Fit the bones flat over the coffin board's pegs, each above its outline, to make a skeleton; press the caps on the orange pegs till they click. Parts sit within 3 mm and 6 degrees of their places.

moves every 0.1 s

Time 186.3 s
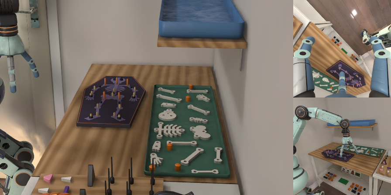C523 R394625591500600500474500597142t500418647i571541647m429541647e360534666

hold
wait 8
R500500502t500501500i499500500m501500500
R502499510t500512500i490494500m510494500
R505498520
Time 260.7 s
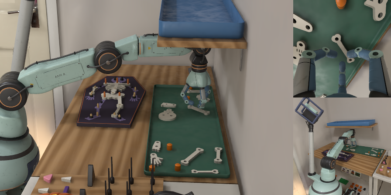C523 R552677661502600500597499474028t500478632i519511633m481511633e465624651

R501507502500500499500
R501513503
R501514503500500499500
R501512501
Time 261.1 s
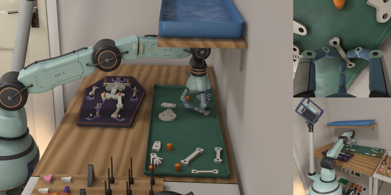C523 R552682662503600500597497474028t500478632i519511633m481511633e464622651

R500508500
R500506500
hold
hold
Rt500504501i496498500m504497500
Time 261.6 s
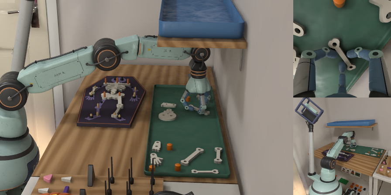C523 R552683661503600500597497474027t500479632i519511633m482511632e464621651

hold
Ri496498500
Rt500503500i496498500m504498500
Ri496498500m504498500
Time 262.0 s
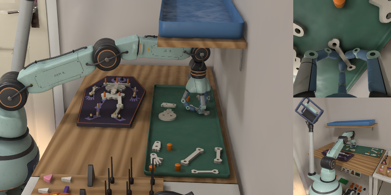C523 R552683662503600500597497474017t500484632i515508633m486508632e464621651

Rt500503500i500500501
Rt500503501i501500500m499501500
Rt500504501
Rt500499500i499500499m501500500
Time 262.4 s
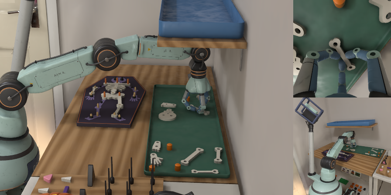C523 R552683662503600501597497474015t500487632i515509633m486508632e464621651

Rt500499500i497498499m503499499
hold
hold
R500498500i497499499
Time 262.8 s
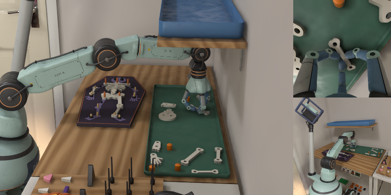C523 R552683662503600500597497474014t500486632i515508632m488507632e464621651

R499493500
R493489499500502500500m501500500
R485488499500503500500
R472491498500505500500
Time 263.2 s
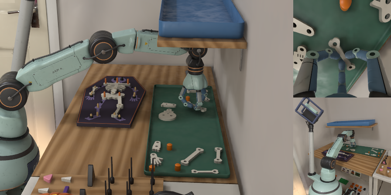C523 R548679661503600500596497471015t500485632i515508633m487507632e461614651

R461497497500508500500
R452498495500509500500
R447498495500510501500
R446497495500510501500i498498499
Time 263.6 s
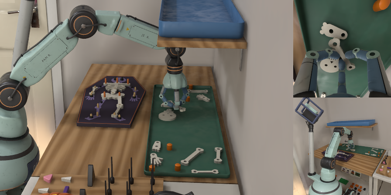C523 R526678659504600500591496458015t500485632i515508633m487507632e445590648

R447497495500510501500
R447498496500511502500
R446499496500511502500
R446496495500510501500
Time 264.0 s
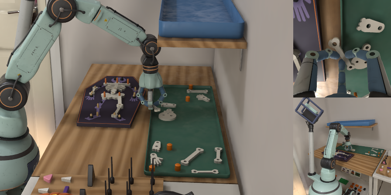C523 R503677657503600500583497444015t500485632i515508633m487507632e427575645

R448492495500510501500m502501500
R449491495500510502500
R448493495500510502500
R446495495500510501500i497499499m502499499
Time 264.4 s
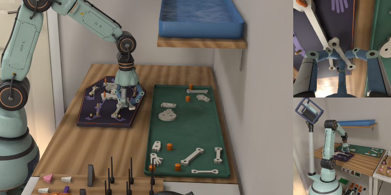C523 R480674654503600499573497432015t500485632i515508633m488507633e408566642

R447498495500510501500
R449500495500510501500
R451501496500510501500
R461502497500508501500
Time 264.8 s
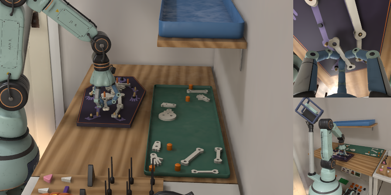C523 R458674652503600499562497422014t500485632i515508633m488506633e389561638

R474505498500505501500
R487505499
R496502499500501501500
hold
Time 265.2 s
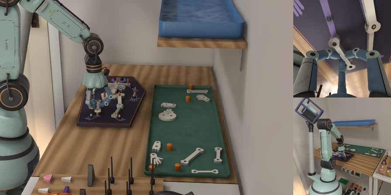C523 R453675652503600499559498420014t500485632i515508633m488506633e383561637

R500500500500500501500
hold
hold
R500500501499501499500
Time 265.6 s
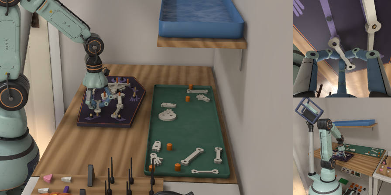C523 R453675652502600499559498419014t500485632i515508633m488506633e384561637

R499500502498501499500
R499501501498501499500
R499502500
R500505500
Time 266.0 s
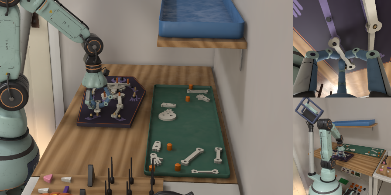C523 R452676652503600497558496419014t500485632i515508633m488506633e383561637

R500508500
R500510500
R500509500m502501499
R501506500i497499498
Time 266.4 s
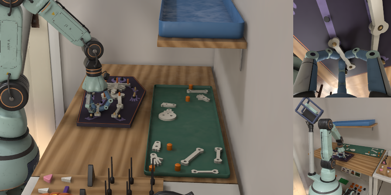C523 R452680652503600497558496419014t500485632i515508633m488506632e386561637

hold
hold
Ri498499499m501500499
Ri499500500m501500500
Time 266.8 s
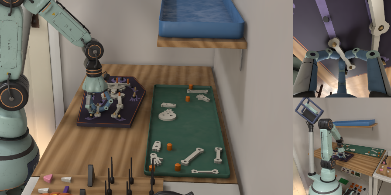C523 R452680652503600497558496419014t500485632i515508633m488506632e387561638

Rt500499500i501500500m499500500
Rt500497500i502501500m497502500
Rt500496500i503502500m496502500
Rm497502500
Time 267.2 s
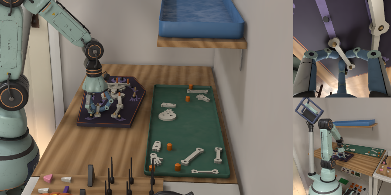C523 R452680652503600497558496419020t500482632i517509633m485508632e387561638

Rt500498500i501501500m497502500
hold
Ri499500499
R500496500m500501500
R500492500
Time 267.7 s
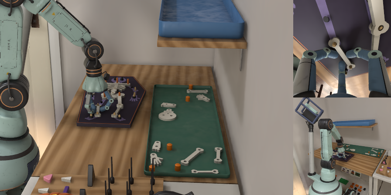C523 R452679652503600497558496419023t500481632i517510633m483509632e386561637

R502487496
R507484490500501500500t500496500i503502500m497502500
R516488478501503500500
R525495465501504500500
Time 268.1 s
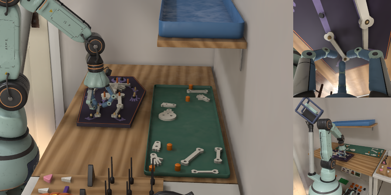C523 R456674647503600498556496418028t500478633i519511632m481511632e384561638

R530501458501505500500
R531504456501506499500
R531507456501506499500
R531510456501505499500
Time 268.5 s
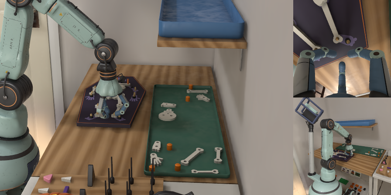C523 R469675628503600500549498413030t500477632i520511632m480511632e397563641

R532508455501505499500
R532503455500506499500
R532501455500506499500
R533501454501505499500
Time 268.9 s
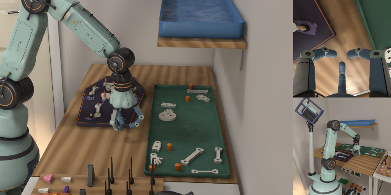C523 R484677609504600501542500409031t500477632i520511632m480511632e413568635

R532501455501505500500
R531500456501506500500
R531500456501506499500
R531501455500505499500
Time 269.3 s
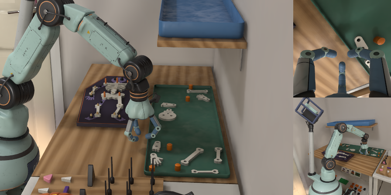C523 R498677589504600504534502406031t500477632i520511632m480511632e427577625

R531501456500505499500
R530501458501505499500
R523500467501505499500
R516500477
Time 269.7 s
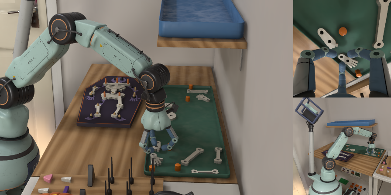C523 R511677571505600505527504404031t500477632i520511632m480511632e438589614

R509500488500501500500
hold
hold
hold
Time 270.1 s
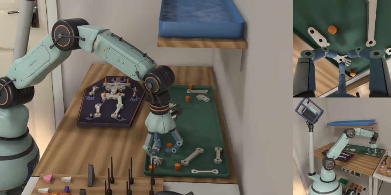C523 R513677568505600505526504403031t500477632i520511633m480511632e440592611

R499504502499501499500
R498507503
R498508502
R499509501
